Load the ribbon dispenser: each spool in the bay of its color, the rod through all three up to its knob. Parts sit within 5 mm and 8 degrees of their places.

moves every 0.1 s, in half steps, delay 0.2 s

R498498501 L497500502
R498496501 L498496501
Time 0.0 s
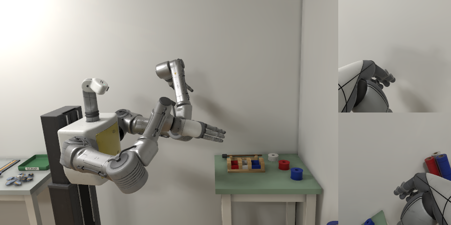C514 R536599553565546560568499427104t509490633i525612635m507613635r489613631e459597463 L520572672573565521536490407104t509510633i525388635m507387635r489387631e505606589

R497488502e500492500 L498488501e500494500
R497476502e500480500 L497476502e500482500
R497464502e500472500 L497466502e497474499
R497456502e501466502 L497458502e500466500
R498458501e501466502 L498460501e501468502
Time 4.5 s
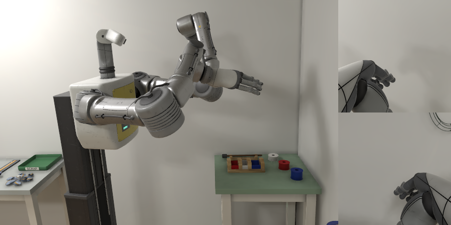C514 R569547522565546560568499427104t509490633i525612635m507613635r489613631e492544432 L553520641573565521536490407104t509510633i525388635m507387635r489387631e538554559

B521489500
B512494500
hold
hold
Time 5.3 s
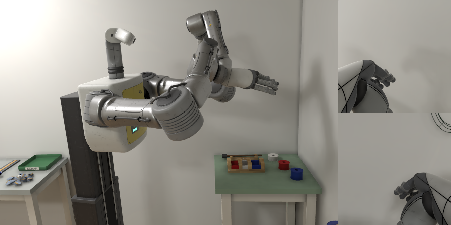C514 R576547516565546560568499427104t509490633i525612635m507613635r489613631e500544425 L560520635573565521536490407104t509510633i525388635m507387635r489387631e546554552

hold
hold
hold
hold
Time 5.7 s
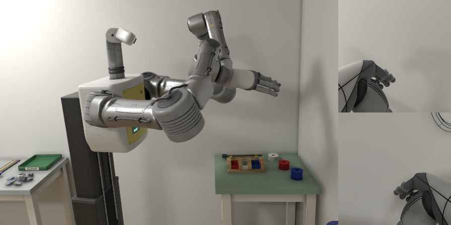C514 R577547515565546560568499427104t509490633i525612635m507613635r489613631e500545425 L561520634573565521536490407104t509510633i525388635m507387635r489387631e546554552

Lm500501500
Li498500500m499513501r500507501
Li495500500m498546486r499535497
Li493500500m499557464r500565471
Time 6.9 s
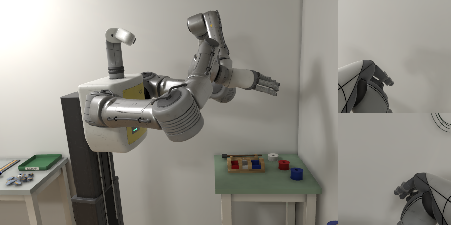C514 R577547515565546560568499427104t509490633i525612635m507613635r489613631e500544425 L561520634573565522535491407070t509509633i516393636m507453581r489456572e546555552

L541550496520518515500t501490500i500509500e511598538
L547556495522522519500t500498500i500501500e508604548
L548558492522524519500t500484501i501515501m500500497r500500498e503608551
L548558492522524519500t500500499i500500499m499500500r500500499e498606557
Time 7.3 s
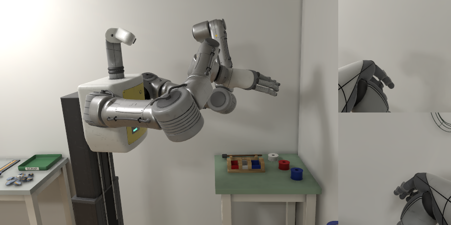C514 R577547515565547560568499427104t509490633i525612635m507613635r489613631e500544425 L570530633568570522524508403054t511497634i516401636m507453581r489456572e549573560

L548558492522524519500t500500499i500499499r500500501e487596545
L549556491522524519500t499501499i500498499m500500501r500500501e479586533
L551556490522524519500t501481499i501520499m500500497r500500498e475580527
L551556490522522519500t500499500i500501500m501500500r500501500e472574531
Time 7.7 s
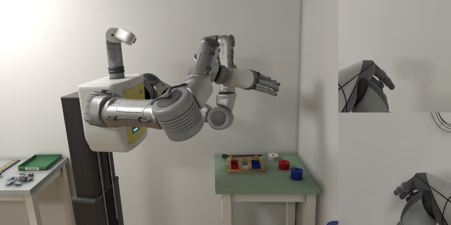C514 R577547515565547560568499427104t509490633i525612635m507613635r489613631e500544425 L581543630561575524504527404050t511494634i516403636m506453580r489456571e547594570

L549558491522522519500m500500501r500500501e474572544
L549556491521524520500e475566541
L549558491522524521500
L548556489522524519500
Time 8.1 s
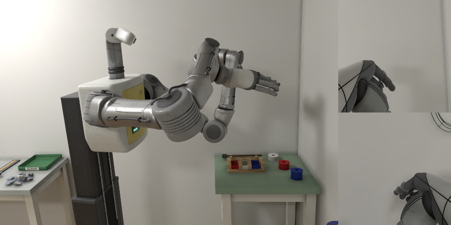C514 R577547515565547560568499427104t509490633i525612635m507613635r489613631e500544425 L592556628554580527484542411047t512492634i516405636m507453580r489457572e542609578

L547556487522524519500t500501500
L546556486521524520500
L546558486521522520500e476542540
L545560484522524519500e481544568
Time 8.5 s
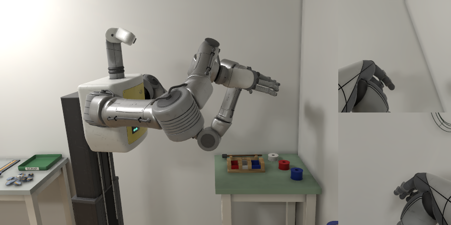C514 R577547515565547560568499427104t509490633i525612635m507613635r489613631e500544425 L602569626546583532462551423049t511493634i516405636m507453580r489456572e535618582

L542562484522524519500e484540583
L541562482520524518500e486534587
L540562480520524518500e488524586
L538564477522524519500e486520572
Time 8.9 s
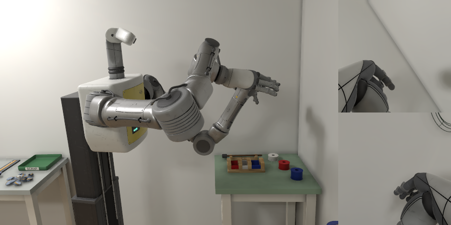C514 R577547515565547560568499427104t509490633i525612635m507613635r489613631e500544425 L612582622540583539442556440049t511494634i516405636m507453580r489456572e531627598

L534566475522524519500e482518548
L533566473521526517500
L531566472521526517500
L530568470521526517500e479516502
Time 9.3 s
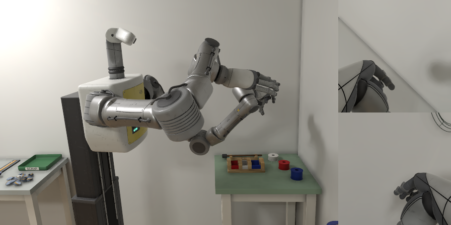C514 R577547515565547560568499427104t509490633i525612635m507613635r489613631e500544425 L619597617535581547426555462049t511494634i516405636m507453580r489456572e527631609

L529568468521524517500
L528568467521526517500
L529568468521526517500
L528568469523526516500
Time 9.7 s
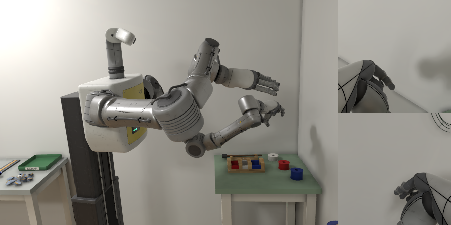C514 R577547515565547560568499427104t509490633i525612635m507613635r489613631e500544425 L626613610533577554413548485049t511494634i516405636m507453580r489456572e523635611

L526568470523526516500
L525568469521526517500
L524570467520526515500
L522568468522526514500
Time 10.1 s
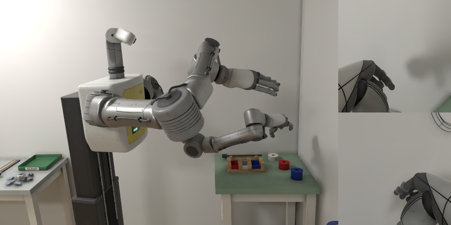C514 R577547515565547560568499427104t509490633i525612635m507613635r489613631e500544425 L632628604534572561407536509049t511494634i516405636m507453580r489456572e522636614

L520570469522526514500e508494512
L520568469520526515500
L519568468520528515500
L519566468522528514500
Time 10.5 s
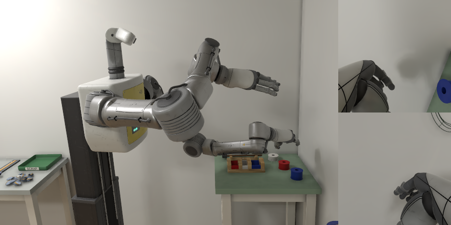C514 R577547515565547560568499427104t509490633i525612635m507613635r489613631e500544425 L637644597537565566407521531049t511494634i516405636m507453580r489456572e522635616

L519568468522528514500
L519560470518526512500
L515548475514520510500
L510530483510514508500
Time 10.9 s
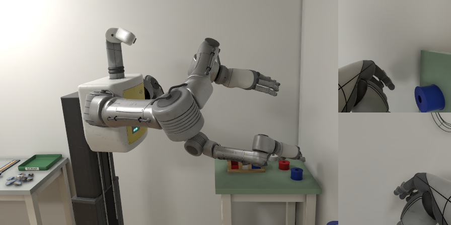C514 R577547515565547560568499427104t509490633i525612635m507613635r489613631e500544425 L641659591543559568414505550049t511494634i516405636m507453580r489456572e524634615

L504512492
hold
hold
hold
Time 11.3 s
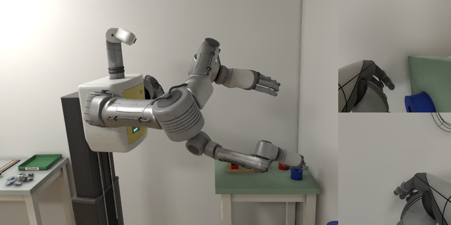C514 R577547515565547560568499427104t509490633i525612635m507613635r489613631e500544425 L642664588545557568417499555049t511494634i516405636m507453580r489456572e525633614

hold
L498496501
L497494499
hold
hold
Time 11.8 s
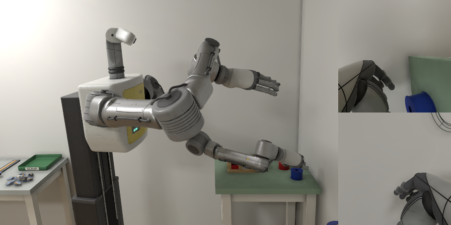C514 R577547515565547560568499427104t509490633i525612635m507613635r489613631e500544425 L642663588545557568417500556049t511494634i516405636m507453580r489456572e525633614

hold
L501514509t500498500i500502500
L506532515500502500500t500496500i500504500m500500499r500500499
L509542520t500499500i500501500m500501500
L509542520t500498500i500502500m500501500
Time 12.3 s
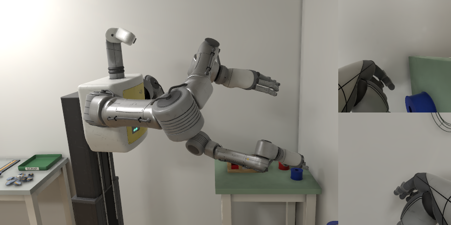C514 R577547515565547560568499427104t509490633i525612635m507613635r489613631e500544425 L643665589545557568417500556047t511493634i516406636m507453580r489456572e525633614

L506540520t501497500i500504500m500500501
L504536517m500499500
L502520511t501497500i500505500
Lt501497500i500505500
